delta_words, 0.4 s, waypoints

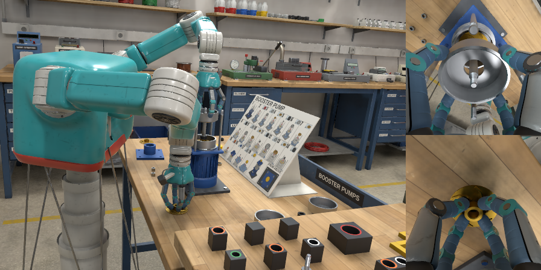R -41 482 951, 0 100 -1, -30 0 95, 20, tips 0 -16 124, 17 0 124, 0 17 124, -17 0 124. L 24 241 1144, 0 100 0, 94 0 33, 78, tips 0 46 123, 45 0 123, 0 -45 123, -46 0 123. Base. Camera 498, 2 27 96, 100 -7 0

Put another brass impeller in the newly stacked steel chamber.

R left 1 tipaway 0 close 19t500514492i480500488m500480489r520500488 L left 1 down 57 tipaway 0 close 15t500492499i481497497m500518497r519497497 B500500500
